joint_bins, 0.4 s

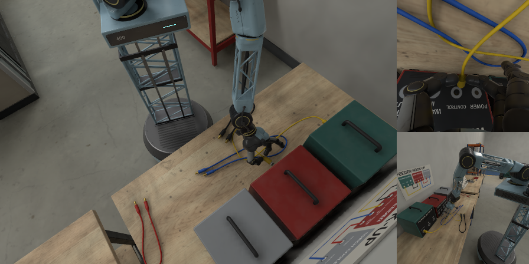R joints -51 73 -21 100 -35 -28 -37, 676 419 924, 39 32 -86, -55 83 7, 13, tips 0 -21 159, 30 93 177, 0 16 161, -30 92 177. Torso joints 835. Base. Camera 1019 142 1952, -47 1 -88, 22 97 -11

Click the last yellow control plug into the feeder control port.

133 126 130 124 122 133 131 0 128 128 128 128 128 128 128 128 128 128 130 127 128 128 128 128
